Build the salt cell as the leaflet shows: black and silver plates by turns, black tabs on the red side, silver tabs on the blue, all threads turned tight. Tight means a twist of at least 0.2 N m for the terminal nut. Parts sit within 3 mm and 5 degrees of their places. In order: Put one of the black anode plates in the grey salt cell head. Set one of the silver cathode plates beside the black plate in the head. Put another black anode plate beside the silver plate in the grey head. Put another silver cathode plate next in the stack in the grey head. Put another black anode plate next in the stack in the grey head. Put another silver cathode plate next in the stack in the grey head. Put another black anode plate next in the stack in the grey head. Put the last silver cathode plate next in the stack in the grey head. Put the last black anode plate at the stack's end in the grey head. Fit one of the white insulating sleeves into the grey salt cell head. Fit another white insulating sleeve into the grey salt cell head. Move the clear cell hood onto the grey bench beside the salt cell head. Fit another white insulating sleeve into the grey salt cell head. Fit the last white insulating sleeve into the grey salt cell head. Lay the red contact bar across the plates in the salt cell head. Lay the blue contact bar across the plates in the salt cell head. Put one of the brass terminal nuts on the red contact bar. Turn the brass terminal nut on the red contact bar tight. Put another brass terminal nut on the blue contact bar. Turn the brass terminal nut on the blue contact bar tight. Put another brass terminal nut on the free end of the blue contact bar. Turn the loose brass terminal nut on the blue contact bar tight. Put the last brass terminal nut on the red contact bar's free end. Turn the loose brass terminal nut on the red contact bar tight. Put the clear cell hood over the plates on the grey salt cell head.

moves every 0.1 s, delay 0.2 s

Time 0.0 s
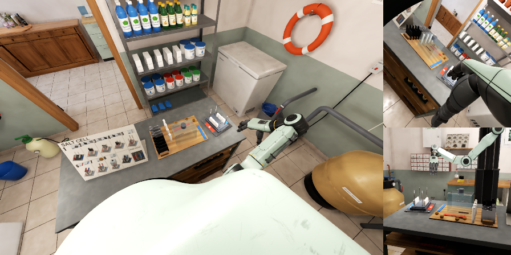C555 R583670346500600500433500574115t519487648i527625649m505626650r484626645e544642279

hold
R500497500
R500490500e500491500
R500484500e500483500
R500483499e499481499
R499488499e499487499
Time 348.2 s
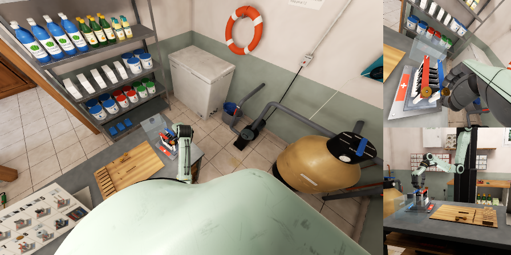C555 R473698363501600501454500589026t519534648i531579650m508579650r487549579e489667258

R500500500499462500500
R500500500499460500500i500497500m500498500
R501500500498458500500t500503501i500494500m500495500
R501500500498457500500i500494500
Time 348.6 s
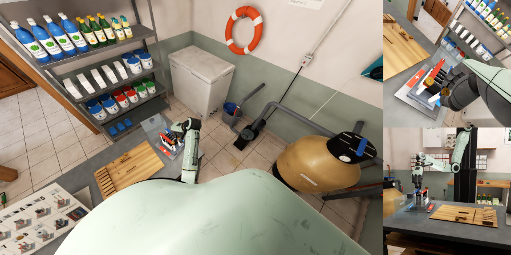C555 R473698363501600501414500551026t519533648i531579650m508579650r487549579e493663271

R500499500499470501500t500504501i500495500m500495500
R499499500499491501500
R500500499499514500500t501509497i499495498m500497498
R500500498499534499500t502518494i498491497m500494497r500500497
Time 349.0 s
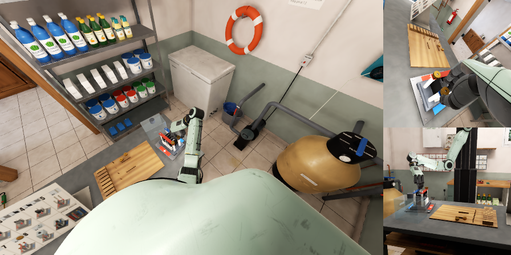C555 R473698363500600501400500503019t519535649i531573651m508573650r487549579e494658283

R499500498499542500500t503518494
R499500499500543500500i498491497m500494498r500500496
R499500499501541500500t505518495i499490497m500493498r500500497
R498499499501538500500r500500497
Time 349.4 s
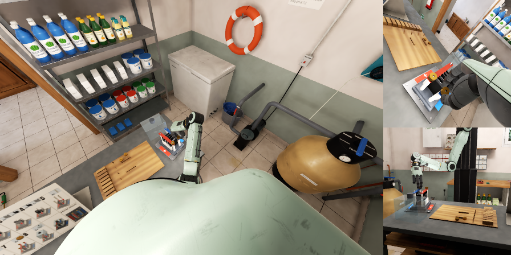C555 R473699363500600500410500543015t517537648i531572650m508572649r487549577e493663273

R498499499500536500500t505517495r500500497
R498500499500535500500t505516495i498492497m499495497r500500497
R498500499501533500500t505515496m499495498r500501497
R498499499501532499500t505513497i498493498m499496499r500501497
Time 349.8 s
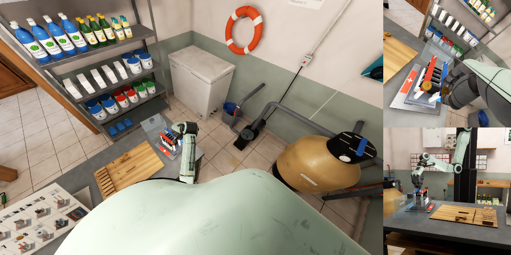C555 R473699363500600499455501589015t517537648i532571650m508571649r487549573e489668256

R498499500500532499500m500497499r500501497
R498500500500532500500
R498500500500532500500r500501498
R498499500500533499500t506512497i498493498r499502499
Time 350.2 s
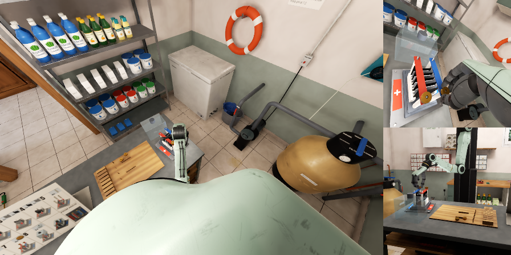C555 R473699363500600500503500600015t517537649i531572650m507571649r487550569e486668252

R498499501500533499500t506511498m500497499
R498500501500534500500t505510498i499494498m500498499
R498500501500536500500
R498499501500539499500t505509497
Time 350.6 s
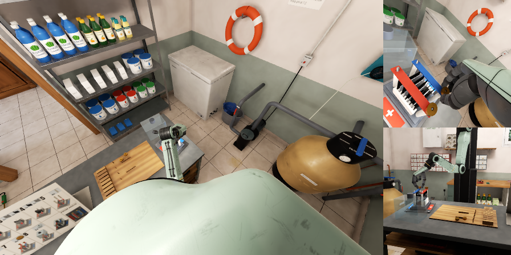C555 R473699363500600500551500586016t518537649i531572650m508571649r486552568e483667257

R498500502499541499500t505508498
R498500502499542500500m500499499
R499499501499538500500t503511497i498493498m500497499
R499499500499522499500t502513497i498493498m500494498
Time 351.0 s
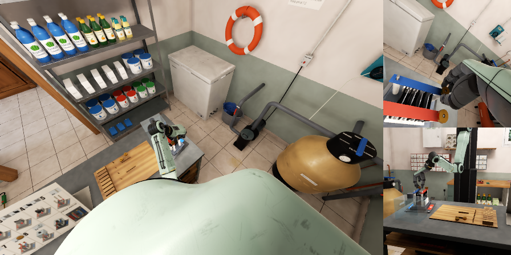C555 R473699363500600501590500543015t521537649i531571650m508572649r486552568e476663270

Rt501514496
hold
R500499500t501512497
Rt501508498i499495498m500496498
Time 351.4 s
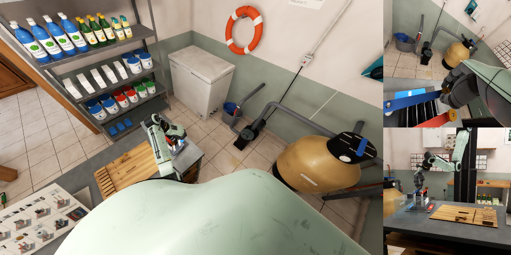C555 R473699363500600500599500517014t521539649i531571650m508572649r486552568e473661275

R500499500500498500500t500502500i500499500m500499500
R500499500500496500500t500499500i500501500m500501500
R500499500500495500500
R500500500500490500500t500499500i500501500m500501500
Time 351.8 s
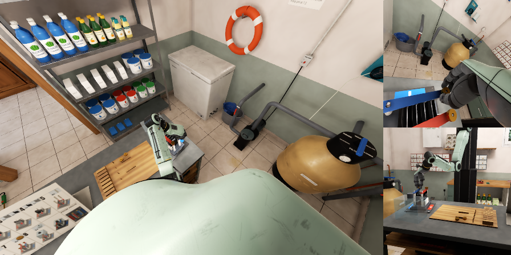C555 R473698363500600500598500519016t521537649i531572650m508573650r486552568e474661275

R500500500500476500500i500501500m500501500
R500500500500463500500t500497500i500504500m500504500
R500500499501460500500t499495499i500507499m500505499r500498504
R500500498501461501500t499495500i500505500m500504500r500499506
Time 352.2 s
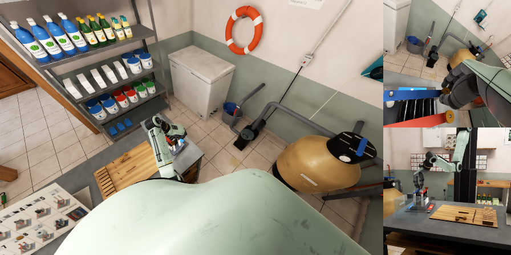C555 R473698363500600499589500545019t521536649i531573650m508575650r486552568e478664266

R501500499500463501500t499498500i500503500r500499506
R500500500501465500500t499501500r501499506
R500501500501466500500r501499505
R500500500500467501500r501498505
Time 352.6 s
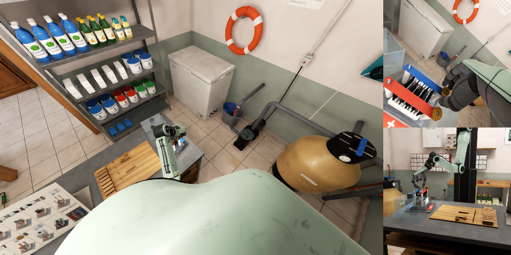C555 R473698363500600499549501587029t520531649i531579650m508579650r486550574e484668255

R500500500500468501500r500499503
R501500500501469501500
R501500500501469501500
R500500500500468500500
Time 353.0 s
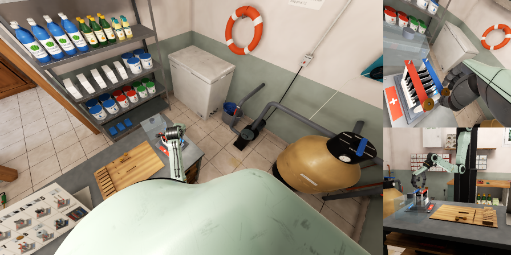C555 R473698363501600499501501600027t520533649i531579650m508579650r487548579e487668252

R500501500500467500500
R500501500499467501500
R501500500499467501500
R501499500500464501500
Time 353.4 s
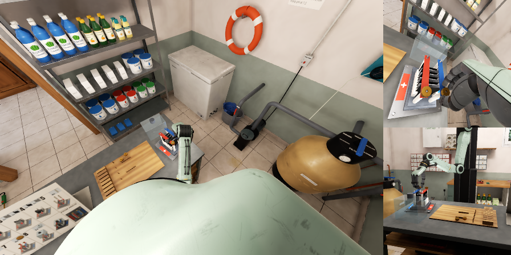C555 R473698363501600501458500591027t520533649i531579650m508579650r487549579e489668256

R500500500499462500500
R500500500499460500500t500502500i500497500m500498500
R500500500499458500500t500504500i500494500m500495500
R500500500499458500500t500504500
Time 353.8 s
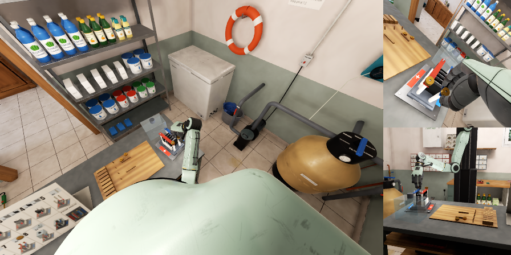C555 R473699363501600501413500549027t520533649i531579650m508579650r487549579e493663272

R500499500498472500500t500499500i500495500m500495500
R500499500498493500500t500503499i500498499m500499499
R500500500499517500500t501516495i499492497m500494497r500500498
R500500499500535500500t502523493i498489496m500492496r500500496
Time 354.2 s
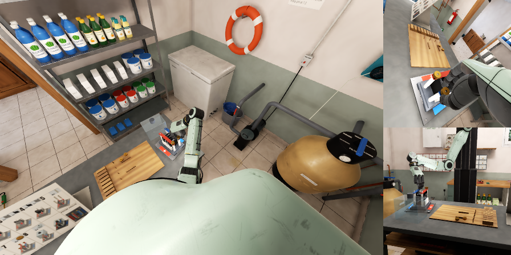C555 R473698363500600500400500503020t520535649i531574651m508574650r487549579e494658283

R500499498500542500500t502519494i498491497m500494497
R499499499500543500500t504521493i498489496m500493497r500500496
R498499500501541500500t505523492i497487495m500491496r500500497
R498499499501538500500t506526491i497486495m499490496r500500497
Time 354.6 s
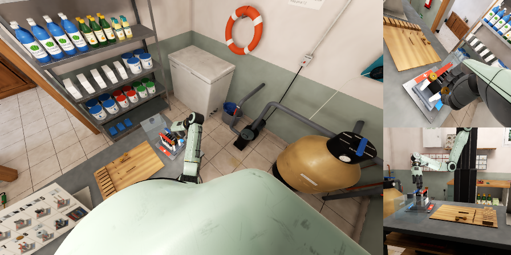C555 R473699363500600499414501552015t518539648i531573650m508572648r487549576e492664268

R498499499501536500500m499491496r500501497
R498499500501534500500t506525491r500501497
R498499500501533500500t506524491i498487495m500492496r500501497
R498499500501532500500t506522492i499488496m500493497r500501497
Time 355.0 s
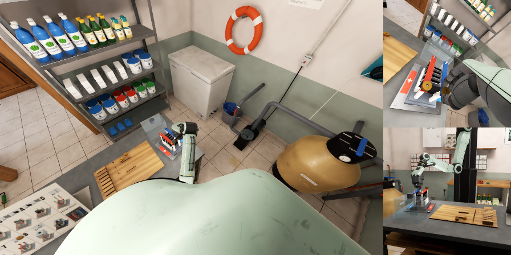C555 R473699363500600499451501587014t518539648i530573650m507571648r487549572e489667258

R498499501500532499500t506521493
R498499501500532499500m500494497r500501498
R498499501501532500500t505520493r500502499
R498499501501532500500i497489496
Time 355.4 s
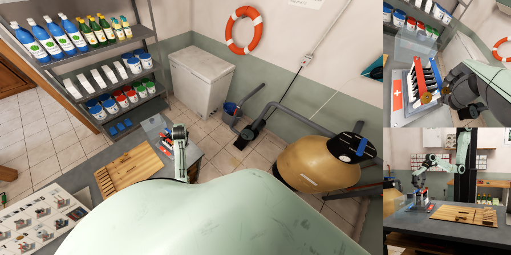C555 R473699363500600499504501600014t519539648i531573650m507571648r487550569e486668252

R498499501500533499500
R498499501500535499500
R498499502500537500500i498488496
R499499502500539500500
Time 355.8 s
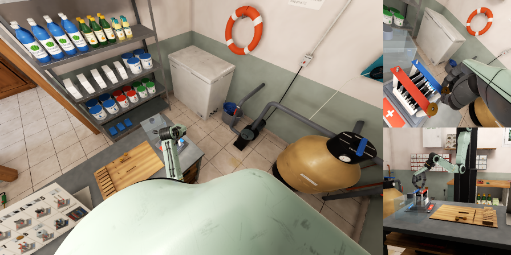C555 R473699363500600500546500589014t519539648i530573650m508571648r487552568e484668255

R499499502499540500500t505521493i498487496m500493497
R499499502499542499500
R499498502499537499500
R499498502499520499500
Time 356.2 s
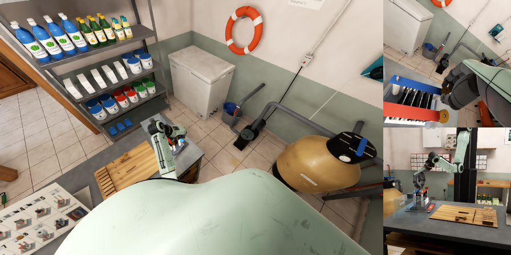C555 R473699363499600500587500549014t519539648i530573650m508571648r487552568e478664267

hold
R500498501
Rt506520494
Rt503512496i499492497m500496498
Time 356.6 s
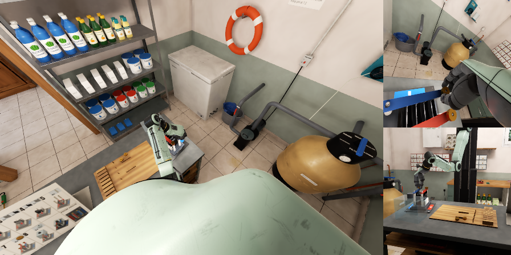C555 R473699363501600500599500517014t518539648i530573650m508571648r487552568e473661275

R500499501500498500500t500502500i500499500m500499500
R500499501500496500500t499500500i500501500m500501500
R500499501500495500500t500499500
R500499501500489500500i500501500m500501500
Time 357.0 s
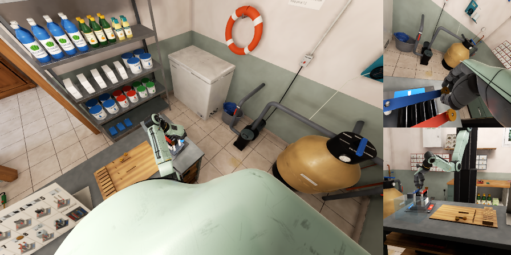C555 R473699363501600500598499518015t519538648i530574650m508571648r487552568e474661275

R500500500500474501500t500500499i500501500m500501500
R500500500500462501500t500498500i500503500m500503500
R500499499501460500500t500498500
R500500499501462500500t500498500m500502500
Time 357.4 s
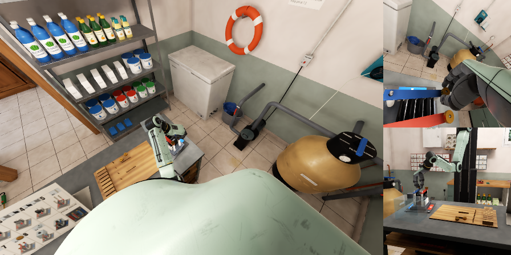C555 R473699363500600499588501547020t518536648i530576650m508574649r487552568e478664266

R500501500501463500500m500501500
R500501500501465500500t501500500i500501500m500501500r500498504
R500500500500467501500t501500501m500502501r500497508
R500500499500468501500m500502501r500497508
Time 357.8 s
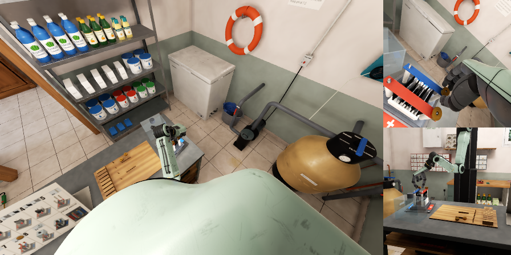C555 R473698363501600500548500588024t518534648i530578650m508576649r487552568e484668255

R500500500501468501500t501499501m500502501r500499506
R501501500500468501500r500499504
R501500500500469500500r500500503
R500500500500469500500
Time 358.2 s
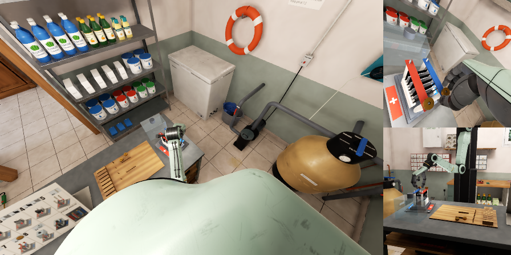C555 R473698363501600500499500600026t519533649i530579650m508578650r487549577e487668253

R500501500499468501500r500500501
R500501500499467501500
R500500500500466501500
R500500500499464501500
